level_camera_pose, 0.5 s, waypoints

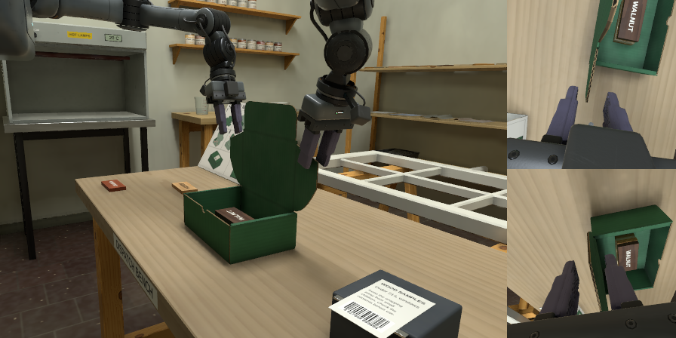R 119 137 713, -17 94 30, -86 0 -51, 34. L -58 116 999, 17 94 -29, -86 0 -51, 34. Camera 339, 0 22 98, 100 -2 0
R530534428483594530414500449034 L486529500517594471414500449034

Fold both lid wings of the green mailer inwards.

R529536429483594530414500449000 L488536498518594471414500449000
